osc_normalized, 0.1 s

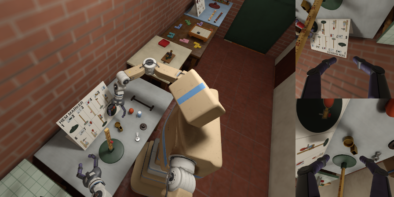R 465 -109 120, -3 48 -88, -97 -22 -9, 79, tips 0 -48 146, 0 47 147. L 476 278 275, 69 -56 -45, 49 82 -28, 42, tips 0 29 146, 0 -29 146. Base. Camera 203 425 1121, 6 -60 -79, -96 -24 11

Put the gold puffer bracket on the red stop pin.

[-0.016, 0.006, -0.099, -0.024, 0.043, -0.050, -0.25, 0.000, 0.000, 0.000, 0.000, 0.000, 0.000, 0.000, 0.000, 0.000, 0.000, 0.000, 0.000, 0.33, 0.000, 0.000, 0.000, 0.000, 0.000, 0.000, 0.000, 0.000, 0.000]
